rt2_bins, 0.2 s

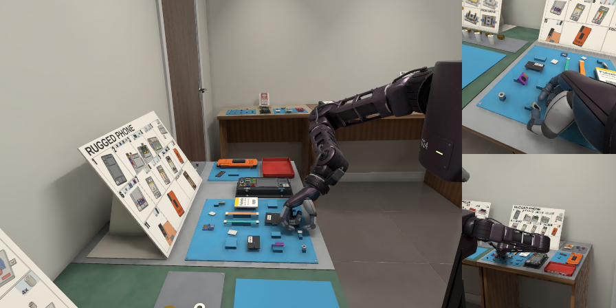R 388 21 8, -6 57 -82, 100 7 -2, 8, tips 14 24 91, 15 55 92, 5 36 62, -8 34 55, -18 33 50. Base. Camera 432 606 411, 18 -93 -32, -98 -18 -4

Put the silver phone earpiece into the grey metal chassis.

0 128 128 127 129 128 129 230 128 128 128 128 128 128 128 128 128 128 128 128 128 128 128 128 128 128
